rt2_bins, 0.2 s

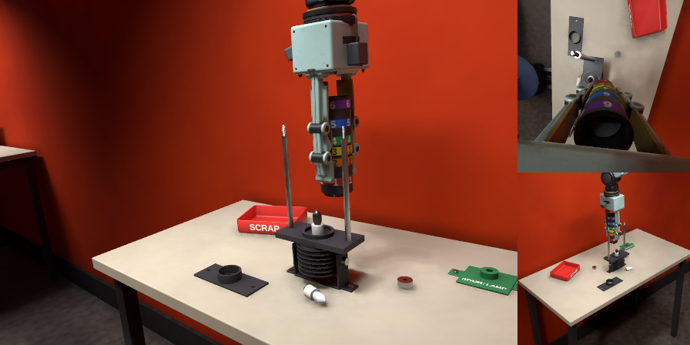R 930 204 208, -2 0 -100, 100 -1 -2, 57. Camera 296 -209 378, 71 67 -22, 67 -73 -9

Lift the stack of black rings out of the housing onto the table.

0 155 112 112 128 128 128 186
